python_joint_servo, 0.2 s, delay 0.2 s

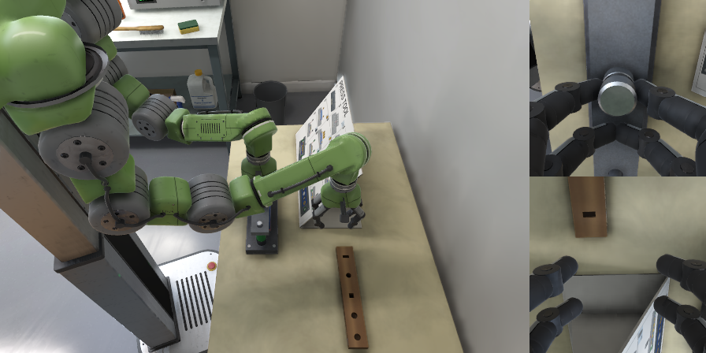R joints 4 -5 55 57 129 136 -34, 519 -228 149, 0 0 -100, -94 35 0, 59, tips 19 -38 147, 18 37 146, -18 37 146, -18 -38 146. L joints -43 -15 56 67 126 141 -32, 364 -68 140, -3 1 -100, 94 -35 -3, 18, tips 19 17 146, 18 -17 147, -18 -6 143, -18 5 142. Torso joints 831. Base. Camera 219 -643 927, 17 61 -77, 94 -33 -5
right.servo_j([0.069, -0.092, 0.961, 0.991, 2.255, 2.368, -0.595])
right.gripper.move(0.059)
right.move_thumb(0.019, -0.038, 0.147)
right.move_index(0.018, 0.037, 0.146)
right.move_middle(-0.018, 0.037, 0.146)
right.move_ring(-0.018, -0.038, 0.146)
left.servo_j([-0.747, -0.267, 0.979, 1.174, 2.194, 2.466, -0.561])
left.gripper.move(0.018)
left.move_thumb(0.019, 0.017, 0.146)
left.move_index(0.018, -0.017, 0.147)
left.move_middle(-0.018, -0.006, 0.143)
left.move_ring(-0.018, 0.005, 0.142)
torso.move(0.831)
base.move(0.000, 0.000, 0.000)

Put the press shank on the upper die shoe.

right.servo_j([0.069, -0.094, 0.963, 0.992, 2.255, 2.368, -0.596])
right.gripper.move(0.060)
right.move_index(0.018, 0.038, 0.146)
right.move_middle(-0.018, 0.038, 0.146)
left.servo_j([-0.745, -0.269, 0.975, 1.179, 2.201, 2.462, -0.561])
left.gripper.move(0.025)
left.move_thumb(0.019, 0.022, 0.146)
left.move_index(0.018, -0.022, 0.147)
left.move_middle(-0.018, -0.012, 0.144)
left.move_ring(-0.018, 0.010, 0.143)
